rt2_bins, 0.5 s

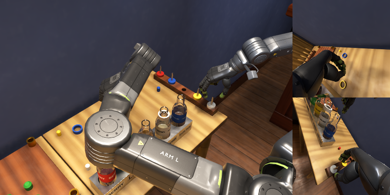R 437 -103 92, -1 0 -100, 67 74 -1, 45, tips 15 17 124, 24 77 126, 6 77 126, -10 40 66, -21 39 59. L 571 256 137, 2 2 -100, -55 -84 -2, 4, tips 15 -36 124, 24 -55 125, 6 -56 125, -10 -40 59, -21 -40 54. Base. Camera -27 530 775, 60 -41 -69, -56 -83 0

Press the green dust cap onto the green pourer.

0 128 128 128 128 128 128 135 128 128 128 128 128 128 128 128 128 128 128 128 128 128 128 57 151 181 131 124 59 255 128 128 128 128 128 128 128 128 128 128 127 127 127 127 126 128 128 128
